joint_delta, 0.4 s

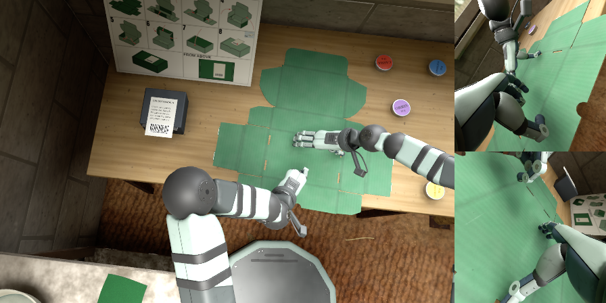R joints 103 14 27 79 -7 -21 -84, 535 -65 -3, 2 -2 -100, 22 98 -1, 81, tips 13 -31 88, 18 111 89, 4 114 88, -11 111 87. L joints 110 16 39 125 16 46 -39, 422 20 38, 12 -7 -99, -82 55 -14, 32, tips 13 -9 91, 13 -71 93, 5 -37 63, -9 -34 56. Torso joints 681. Base. Camera 283 216 1040, 22 -1 -97, 1 -100 1

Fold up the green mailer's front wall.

R493477495484524492512500t500500501i499497502m497493507r500500501 L446489474454437511442488t500494499i500508498m500500498r500500499 B500500500
